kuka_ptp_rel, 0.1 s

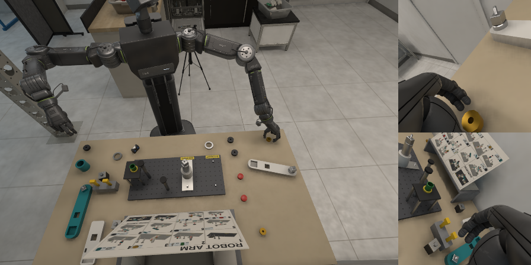R joints 72 104 -63 120 98 -60 2, 402 -420 289, 0 0 -100, 97 26 0, 40, tips 12 13 104, 20 65 105, 6 65 105, -8 34 55, -18 33 50. L joints 81 60 -122 65 55 -29 91, 575 525 10, 12 -12 -99, -68 -74 0, 40, tips 13 -13 105, 20 -66 105, 5 -65 105, -8 -34 55, -18 -32 50. Torso joints 751. Base. Camera 1025 -17 899, -57 15 -81, 30 95 -3

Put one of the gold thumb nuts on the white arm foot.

L: GRIP(40.1)
